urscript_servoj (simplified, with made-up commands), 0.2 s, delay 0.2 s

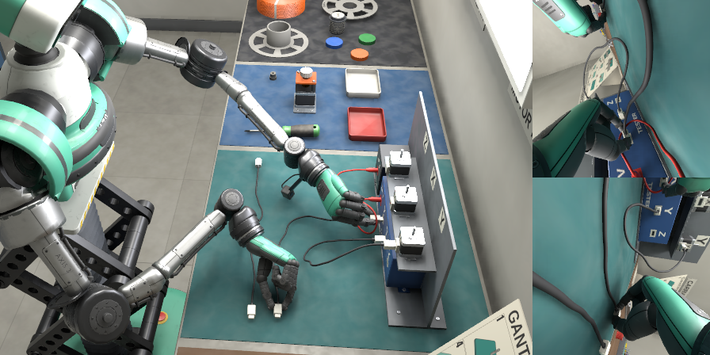R joints 28 24 -54 103 151 101 -158, 472 -203 875, 4 -81 -59, 100 5 0, 4, tips 15 33 124, 16 58 125, 7 45 62, -10 43 56, -22 42 51. L joints 60 29 -81 75 -41 -5 32, 660 7 916, 93 -7 -35, 5 100 -8, 4, tips 16 -34 125, 16 -59 126, 7 -45 63, -10 -43 56, -22 -42 51. Torso joints 308. Base. Camera 499 -865 1840, -6 73 -68, 100 7 0
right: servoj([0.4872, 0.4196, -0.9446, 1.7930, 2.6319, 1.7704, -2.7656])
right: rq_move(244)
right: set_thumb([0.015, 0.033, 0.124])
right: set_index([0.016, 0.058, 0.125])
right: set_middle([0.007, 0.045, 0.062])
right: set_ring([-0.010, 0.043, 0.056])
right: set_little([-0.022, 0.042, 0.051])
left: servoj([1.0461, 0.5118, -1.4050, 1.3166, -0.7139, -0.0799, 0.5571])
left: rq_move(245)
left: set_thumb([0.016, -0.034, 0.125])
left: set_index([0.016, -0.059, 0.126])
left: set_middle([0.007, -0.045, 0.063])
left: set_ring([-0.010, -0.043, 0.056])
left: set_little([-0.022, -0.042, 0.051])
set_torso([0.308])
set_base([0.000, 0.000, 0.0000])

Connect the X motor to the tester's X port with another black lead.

right: servoj([0.4874, 0.4197, -0.9437, 1.7907, 2.6333, 1.7681, -2.7653])
right: rq_move(255)
right: set_thumb([0.017, 0.048, 0.119])
right: set_index([0.018, 0.044, 0.119])
right: set_ring([-0.010, 0.044, 0.056])
left: servoj([1.2279, 0.5066, -1.6234, 1.2994, -0.5733, -0.0859, 0.6051])
left: rq_move(255)
left: set_thumb([0.020, -0.073, 0.105])
left: set_index([0.024, -0.021, 0.104])
left: set_middle([0.007, -0.044, 0.064])
left: set_ring([-0.010, -0.043, 0.057])
left: set_little([-0.021, -0.041, 0.052])
set_base([0.000, 0.000, 0.0002])
